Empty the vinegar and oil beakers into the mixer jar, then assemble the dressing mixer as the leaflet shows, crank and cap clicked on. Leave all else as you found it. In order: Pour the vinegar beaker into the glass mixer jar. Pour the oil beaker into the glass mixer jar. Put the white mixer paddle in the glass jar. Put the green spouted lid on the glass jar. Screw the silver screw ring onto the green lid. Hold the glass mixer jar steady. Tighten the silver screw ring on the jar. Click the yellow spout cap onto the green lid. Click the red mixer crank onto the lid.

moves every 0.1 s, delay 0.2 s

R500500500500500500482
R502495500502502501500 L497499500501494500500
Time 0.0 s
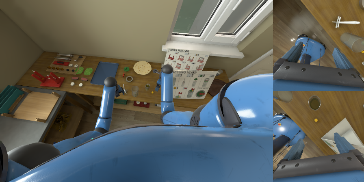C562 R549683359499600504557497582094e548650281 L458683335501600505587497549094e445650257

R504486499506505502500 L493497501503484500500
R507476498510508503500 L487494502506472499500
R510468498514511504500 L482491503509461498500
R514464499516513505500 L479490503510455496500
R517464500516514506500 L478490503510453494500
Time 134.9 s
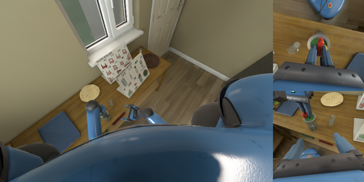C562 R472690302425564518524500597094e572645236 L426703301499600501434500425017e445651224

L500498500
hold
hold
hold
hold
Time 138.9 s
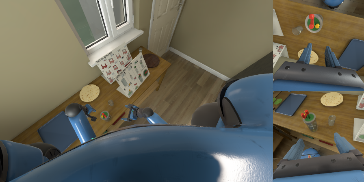C562 R472689301426564518524500597094e573645235 L412680298495598519433511427042e450651221

hold
hold
hold
hold
hold
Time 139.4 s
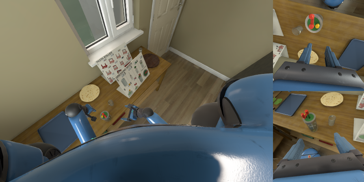C562 R472689301426564518524500597094e573645235 L412680298495598519433511427042e450651221

hold
hold
hold
hold
hold
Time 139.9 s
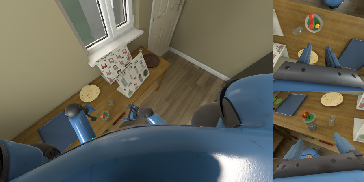C562 R472689301426564518524500597094e573645235 L412680298495598519433511427042e450651221

hold
hold
hold
hold
hold
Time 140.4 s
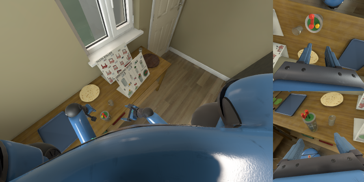C562 R472689301426564518524500597094e573645235 L412680298495598519433511427042e450651221

hold
hold
hold
hold
hold
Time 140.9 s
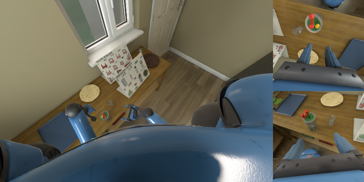C562 R472689301426564518524500597094e573645235 L412680298495598519433511427042e450651221

hold
hold
hold
hold
hold
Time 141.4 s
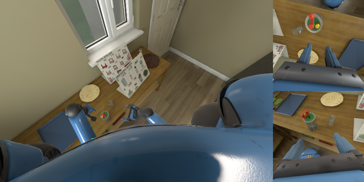C562 R472689301426564518524500597094e573645235 L412680298495598519433511427042e450651221

hold
hold
hold
hold
hold
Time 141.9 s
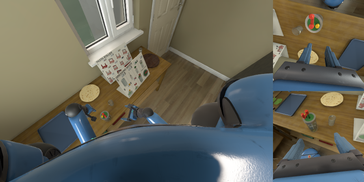C562 R472689301426564518524500597094e573645235 L412680298495598519433511427042e450651221

hold
hold
hold
hold
hold
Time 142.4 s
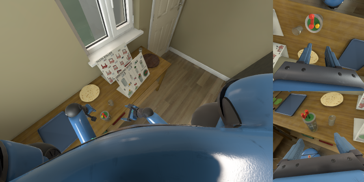C562 R472689301426564518524500597094e573645235 L412680298495598519433511427042e450651221

done
